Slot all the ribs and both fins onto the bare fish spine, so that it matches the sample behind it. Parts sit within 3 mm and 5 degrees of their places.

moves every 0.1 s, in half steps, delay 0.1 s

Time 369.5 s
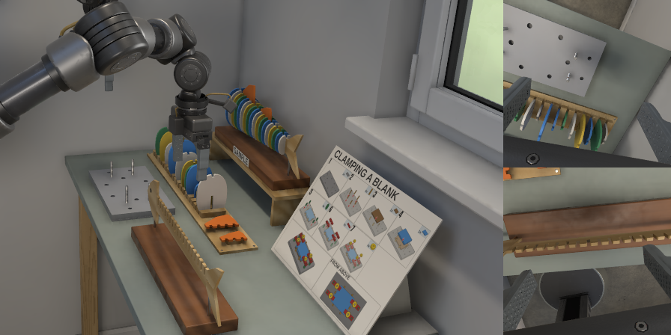C522 R475648611500600500550500413110e443568557 L404638733500600500450500587110e342563721

hold
R500496500 L500496500
R500488500e500488500 L500488500e500488500
R500474500e500474500 L500474500e500474500
R498462499e501460498 L498462499e499460502
R498452499e500454500 L498452499e500454500
R498442499e497448501 L498442499e500448496
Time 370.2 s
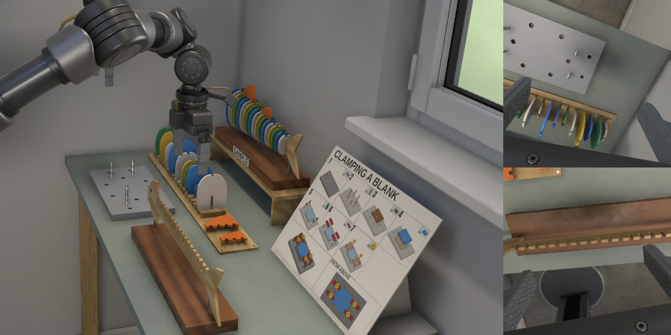C522 R475644611500600500550500413110e443563558 L404634733500600500450500587110e342558721

R500442500e496448503 L500440500e501448494
R500446500e497450501 L500446500e502450496
R500452500e500454500 L500452500e500454500
R500456500e500456500 L500458500e501456503
R500456500e500456500 L500456500e500456500
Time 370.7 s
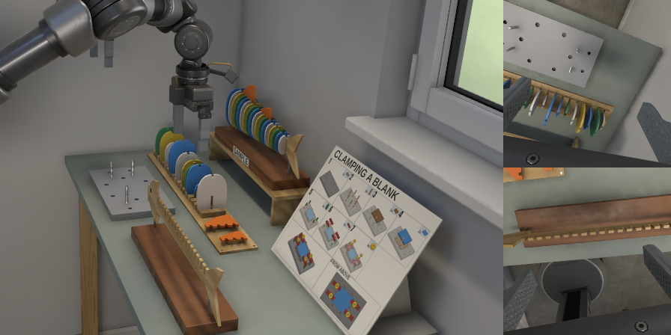C522 R475631611500600500550500413110e442551558 L404621733500600500450500587110e342546720

R500458500e500456500 L500458500e500456500
R500454500e500454500 L500454500e500454500
R500454500e500454500 L500454500e500454500
R500454500e500454500 L500454500e500454500
R500456500e500454500 L500454500e500454500
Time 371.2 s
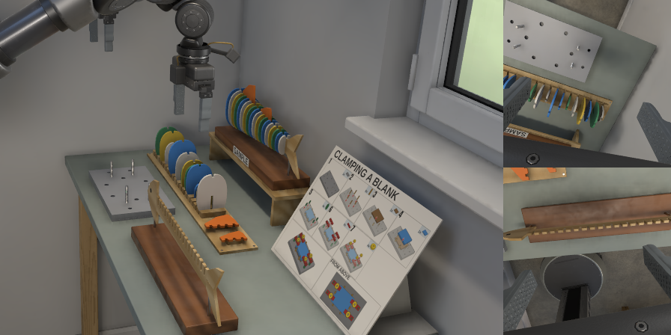C522 R475621611500600500550500413110e442540558 L404611733500600500450500587110e342535720

R500454500e500454500 L500454500e500454500
R500454500e501456498 L498456499e499456502
R500454500e501456498 L498456499e499456502
R500456500e501456498 L498456499e499454502
R498460499e503456499 L500460500e501456503
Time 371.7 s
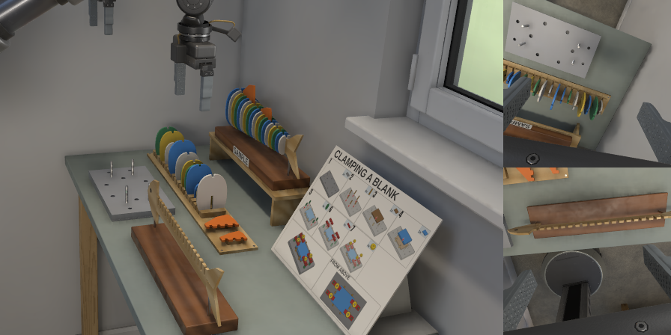C522 R475609611500600500550500413110e442529558 L404599733500600500450500587110e342524720

R500470500e505462498 L500468500e500462504
R500484500 L500482500
hold
hold
hold
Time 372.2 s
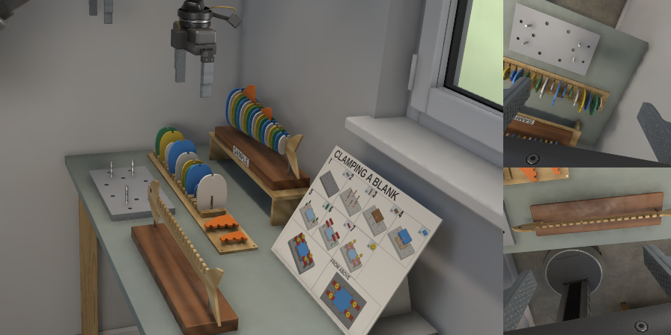C522 R475603611500600500550500413110e443523558 L404593733500600500450500587110e342517721

hold
hold
B500500497
B500500488
B500500475
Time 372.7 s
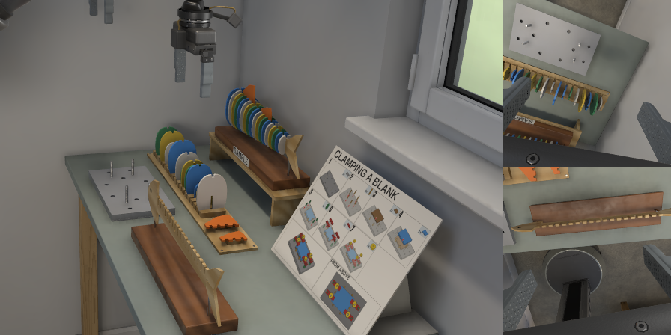C522 R475603611500600500550500413110e443523557 L405593733500600500451500587110e342517721

R501500494 L504500495 B500500461
B500500450
B500500440
B500500432
R499498497 L499498497 B500500426
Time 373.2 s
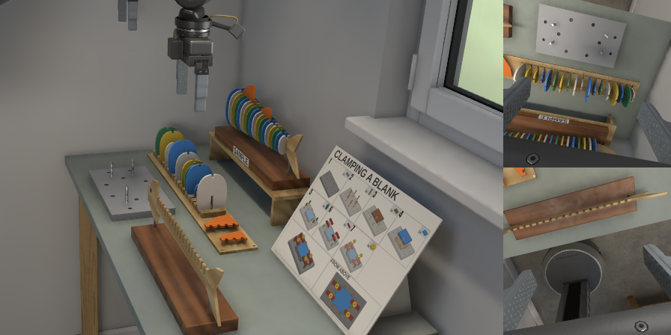C522 R476603584500600500534500406110e436522539 L427593716500600500466500594110e361518716

B500500422
R499498497 L501498498 B500500419
B500500420
B500500421
B500500425
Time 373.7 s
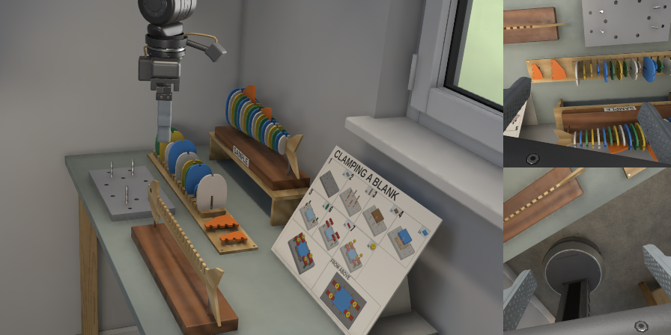C522 R466603539500600500507500400110e417522508 L458593680500600500494500600110e393518699

B500500432
R497498505 L496500505 B500500439
B500500450
B500500461
L500500504 B500500472
